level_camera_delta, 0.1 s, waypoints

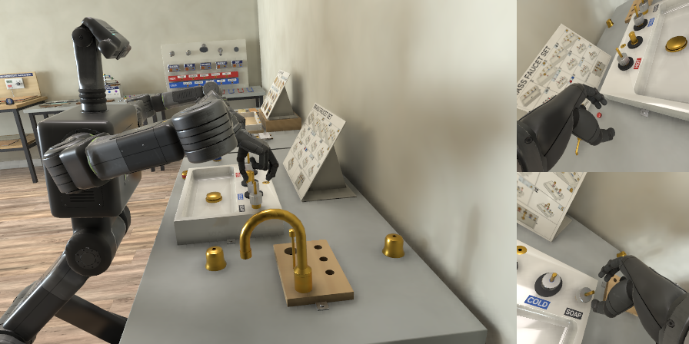R -25 345 959, 0 100 0, 100 0 -2, 47, tips 15 16 124, 24 78 125, 6 77 125, -10 40 66, -21 39 60. L -121 368 1444, 1 100 -1, -80 1 60, 49, tips 15 -15 124, 24 -79 126, 6 -79 125, -10 -40 66, -21 -39 59. Base. Camera 519, -2 33 94, 100 6 0

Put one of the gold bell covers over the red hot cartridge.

R555487476500499501504t500498500i500502500m500502500r500500500l500500500 L500500500501500501500t500499500i500500500m500501500r500499499l500500499 B500500500
